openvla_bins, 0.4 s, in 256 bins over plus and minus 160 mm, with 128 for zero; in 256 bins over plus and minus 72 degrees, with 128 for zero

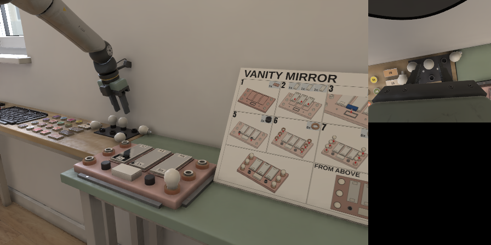R -234 -50 1014, 19 83 52, 79 18 -58, 44. Base. Camera 1061, -1 -95 -30

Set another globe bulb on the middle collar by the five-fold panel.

127 134 134 128 127 127 102 128 128 128
